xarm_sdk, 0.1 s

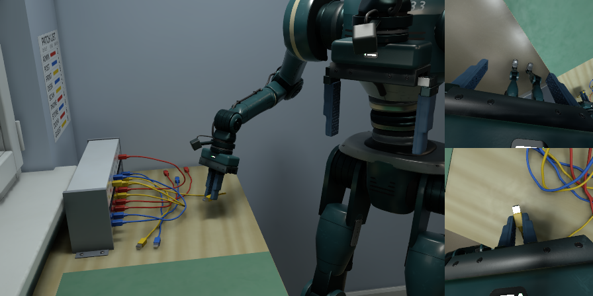R 254 -398 72, 34 -3 -94, -9 -100 0, 14. L 524 181 426, 0 0 -100, 0 -100 0, 110. Base. Camera 1074 430 615, -68 -65 -33, -68 73 -4
right.set_servo_cartesian([254.5, -398.1, 72.0, -179.9, -20.1, -5.0])
right.set_gripper_position(106)
left.set_servo_cartesian([523.6, 180.6, 426.4, 180.0, 0.0, 0.0])
left.set_gripper_position(850)
base.move(0.0, 0.0, 0.0)

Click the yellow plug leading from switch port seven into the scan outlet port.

right.set_servo_cartesian([237.5, -417.9, 79.5, -180.0, -20.1, -14.5])
right.set_gripper_position(0)
base.move(0.2, -0.1, 0.0)
